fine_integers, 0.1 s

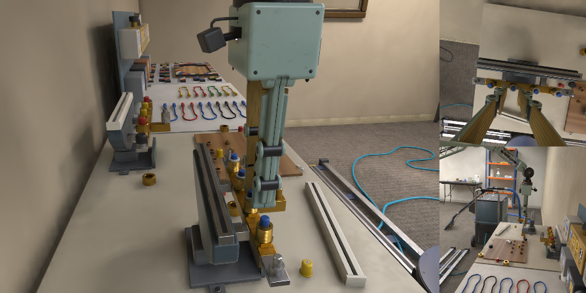R 995 274 150, 0 0 -100, 0 -100 0, 33. Base. Camera 1117 659 379, -15 -91 -39, -99 16 1
99530,27398,15045,31395,-22,-37,3279,0,0,0

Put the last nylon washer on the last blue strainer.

99530,27398,15740,31398,-21,-30,3274,4,-19,1
